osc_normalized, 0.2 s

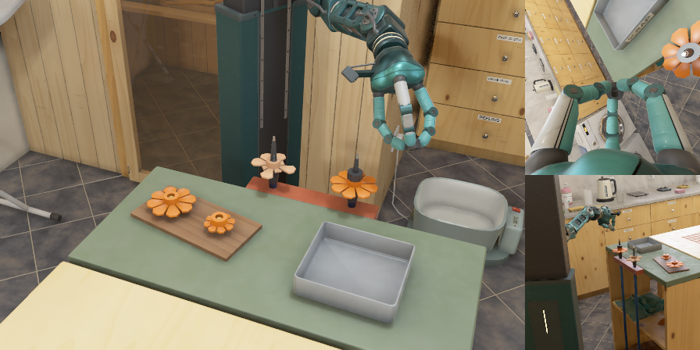R 564 -236 1046, 64 -31 -70, -45 60 -67, 18, tips 0 -11 151, 14 8 152, -21 12 152. Base. Camera 1084 -984 1576, -64 52 -57, 63 78 1

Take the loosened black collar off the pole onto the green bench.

[0.000, 0.000, 0.000, 0.000, 0.000, 0.000, 0.96, 0.000, 0.000, 0.000, 0.000, 0.000, 0.000, 0.000, 0.000, 0.000, 0.330, -0.003, -0.034]
